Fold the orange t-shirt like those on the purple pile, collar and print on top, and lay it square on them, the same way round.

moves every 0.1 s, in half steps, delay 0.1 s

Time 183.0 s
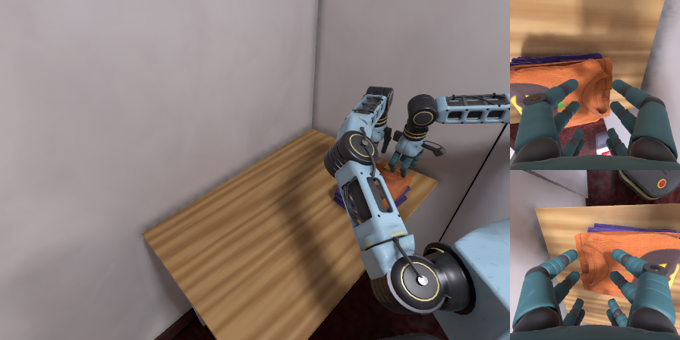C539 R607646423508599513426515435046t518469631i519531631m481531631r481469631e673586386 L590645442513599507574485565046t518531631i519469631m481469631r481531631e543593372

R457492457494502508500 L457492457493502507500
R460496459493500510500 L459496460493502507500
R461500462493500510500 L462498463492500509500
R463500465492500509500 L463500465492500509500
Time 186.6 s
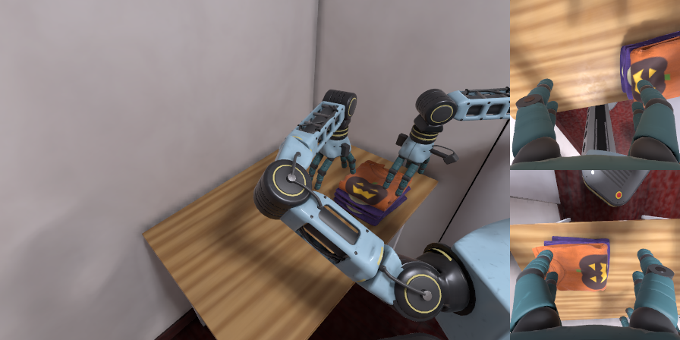C539 R596633395495600502425497434112t518434631i519566631m481566631r481434631e675581382 L542632401500600495589502545112t518566631i519434631m481434631r481566631e503588339

R523488477 L452492453499512502500
R522490478 L454494457499510502500
R521492480 L459496460499508502500
R519494482 L463496465499508502500
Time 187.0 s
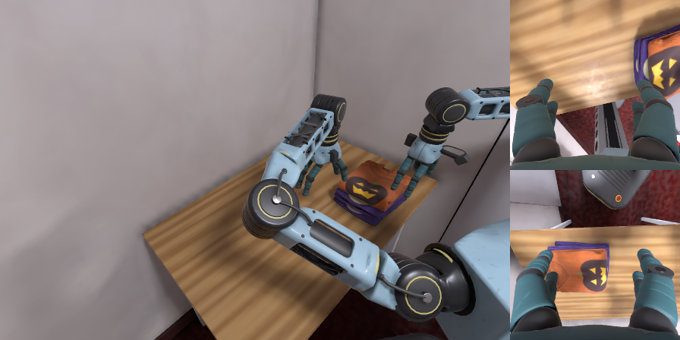C539 R599631392495600502425497434112t518434631i519566631m481566631r481434631e678580381 L534631394499600495592503539112t518566631i519434631m481434631r481566631e497592332

R517496482 L470496470500508500500
R516496484 L475498473
L483498482500504500500
hold
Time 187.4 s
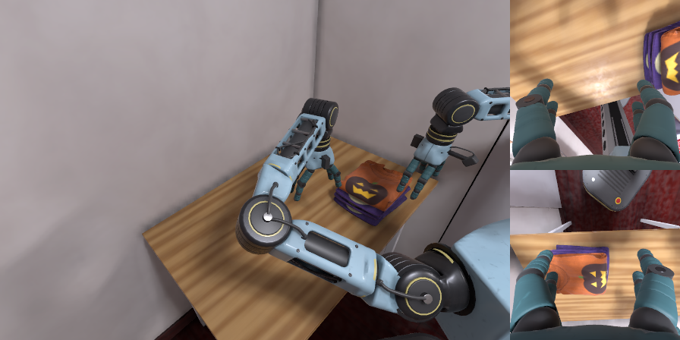C539 R602631390495600502425497434112t518434631i519566631m481566631r481434631e681579381 L529631389499600496593502536112t518566631i519434631m481434631r481566631e494596327

hold
hold
hold
hold
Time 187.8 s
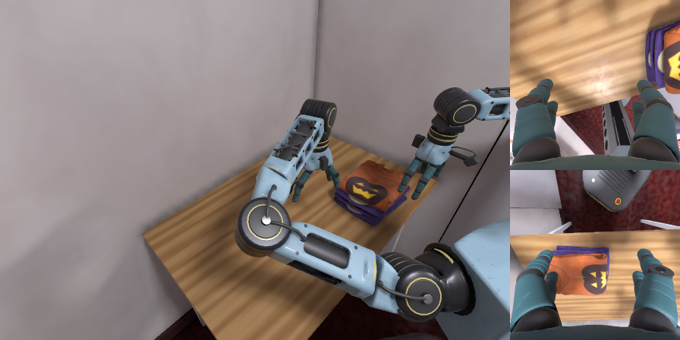C539 R602631389495600501425497434112t518434631i519566631m481566631r481434631e681579381 L529631389499600495593503535112t518566631i519434631m481434631r481566631e494596327

L504498498
hold
hold
hold
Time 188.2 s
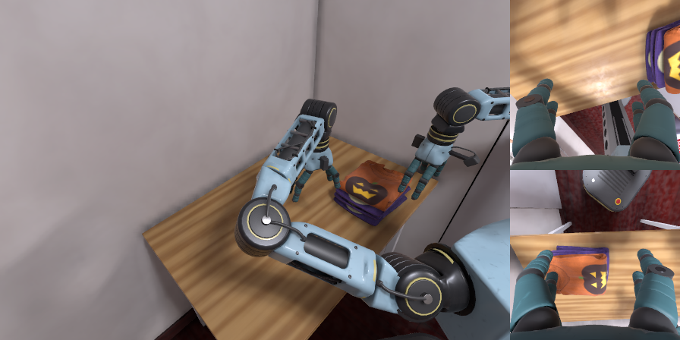C539 R602631389495600501425497434112t518434631i519566631m481566631r481434631e681579381 L529631389499600495593503536112t518566631i519434631m481434631r481566631e494596327

done
